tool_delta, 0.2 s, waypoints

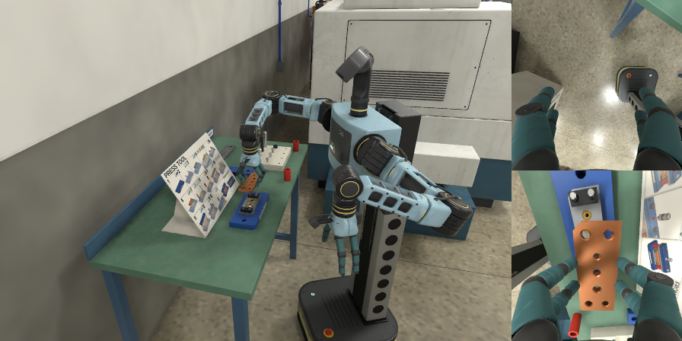R -38 754 1324, 1 100 1, -92 0 38, 51, tips 19 -33 130, 19 34 131, -19 34 131, -19 -33 131. L 210 657 746, 0 100 0, -17 0 99, 112, tips 19 66 131, 19 -66 131, -19 -66 131, -19 66 131. Base. Camera 1738, -1 47 88, 100 3 0

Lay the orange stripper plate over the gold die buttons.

R552485518499501486486t500522494i500464488m500465488r500534489 L500500500500500500500 B499500500
